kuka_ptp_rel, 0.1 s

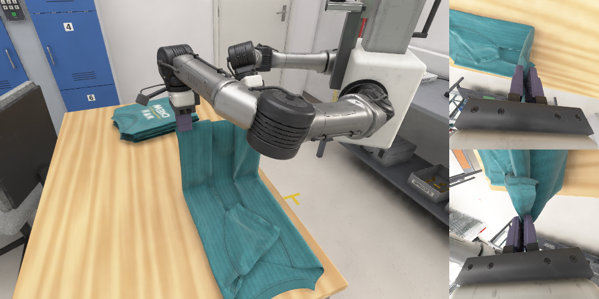R joints 90 -10 -72 86 106 -80 59, 346 248 258, -33 42 -84, 52 -67 -54, 5. L joints 116 57 -106 95 103 -102 73, 514 381 260, -8 10 -99, 60 -79 -12, 8. Torso joints 220. Base. Camera 228 943 622, 23 -78 -58, -96 -29 0

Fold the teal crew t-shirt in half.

R: PTP_REL {A1 0.07, A2 -0.55, A3 0.47, A4 -0.31, A5 -0.04, A6 0.42, A7 0.05}
R: GRIP(0.0)
L: PTP_REL {A1 0.49, A2 0.93, A3 0.29, A4 0.54, A5 0.00, A6 -0.34, A7 -0.29}
L: GRIP(6.3)
